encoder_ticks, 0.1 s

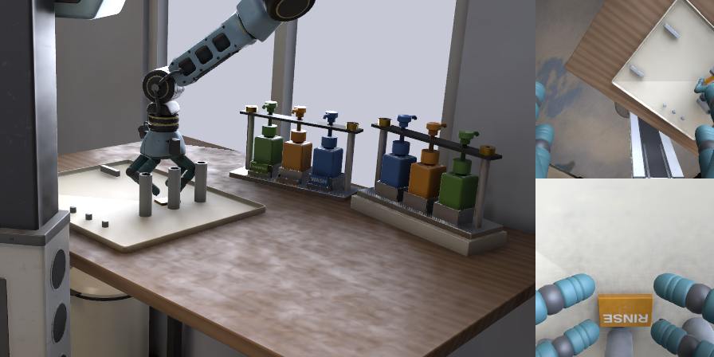R joints 68 36 -121 100 -121 53 -53, 348 -154 17, -1 0 -100, 68 -74 0, 35, tips 19 -26 110, 19 26 110, -19 26 110, -19 -26 110. L joints 113 38 -96 96 -71 97 -32, 472 145 452, 0 0 -100, 0 -100 0, 112, tips 19 66 131, 19 -66 131, -19 -66 131, -19 66 131. Torso joints 847. Base. Camera -1075 -464 478, 96 7 -28, 9 -99 6
2820,2457,666,3183,667,2646,1448,35,19,-26,110,19,26,110,-19,26,110,-19,-26,110,3336,2485,961,3135,1240,3153,1678,112,19,66,131,19,-66,131,-19,-66,131,-19,66,131,847,0,0,2048

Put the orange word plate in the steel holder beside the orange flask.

2810,2450,665,3168,662,2638,1448,35,19,-26,110,19,26,110,-19,26,111,-19,-26,110,3336,2485,961,3135,1240,3153,1678,112,19,66,131,19,-66,131,-19,-66,131,-19,66,131,847,0,0,2048
